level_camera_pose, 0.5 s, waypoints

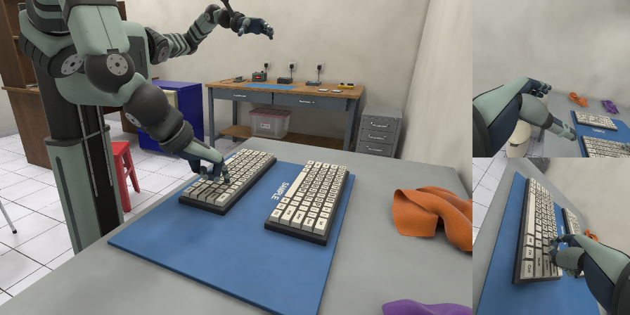R -61 270 506, 0 100 -1, 90 0 44, 0, tips 27 66 79, 25 92 102, 5 34 54, -8 32 49. L 62 -32 1011, 1 42 -91, -100 9 3, 81, tips 13 10 103, 18 -89 104, 3 -89 105, -11 -90 102. Base. Camera 311, 0 37 93, 100 0 0
R485567377500600499590500544000t500500500i500500500m500500500r500500500 L516492503501542409400509503081t500500500i500500500m500500500r500500500 B500500500

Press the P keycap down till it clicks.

R483568378501600500595500532000i499500501 L515492503501542409400509503081
